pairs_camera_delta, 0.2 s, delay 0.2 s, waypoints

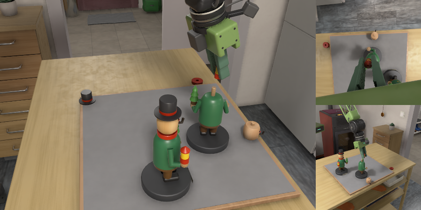R 138 -65 651, 30 70 65, 42 52 -75, 17. Camera 1319, 0 -83 -56

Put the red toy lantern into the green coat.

position x=+19 y=+10 z=+18 rotation rx=+0.2 ry=-3.9 rz=-3.4 grip=-5
